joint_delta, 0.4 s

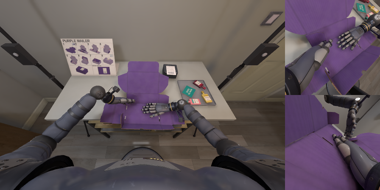R joints 15 30 -35 80 101 -64 -91, 422 -84 239, -1 46 -89, -1 89 46, 30, tips 56 104 74, 27 144 97, 5 154 102, -17 145 97, -39 123 85. L joints 20 38 -35 112 68 -78 41, 387 90 360, -57 -46 -68, -82 34 46, 29, tips 55 -104 74, 27 -143 97, 5 -153 103, -18 -145 98, -40 -123 85. Torso joints 743. Base. Head 0 54. Camera 121 0 920, 58 0 -81, 0 -100 0

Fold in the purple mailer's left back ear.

R497497495489488508494497t501499502i499496504m500496505r499495505l500500500 L451583529614558487460501t499500500i500500500m500500499r500500500 T499 B500500500 E499500
